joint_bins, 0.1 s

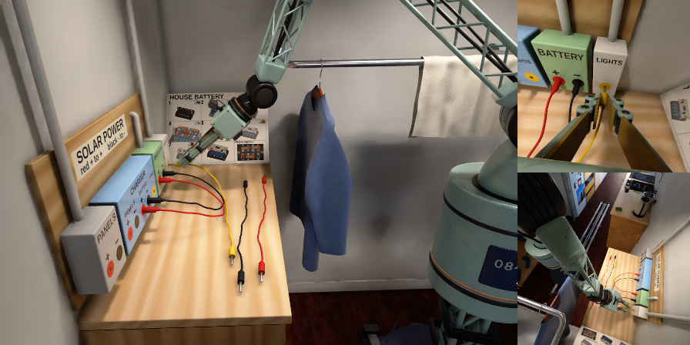R joints 98 44 114 -40 -30 19, 1 -939 120, 22 -72 -65, -96 -29 0, 14. Torso joints 195. Base. Camera 935 -405 541, -87 -26 -41, -28 96 -2

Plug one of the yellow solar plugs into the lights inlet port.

127 129 127 131 127 125 0 128 128 128 128
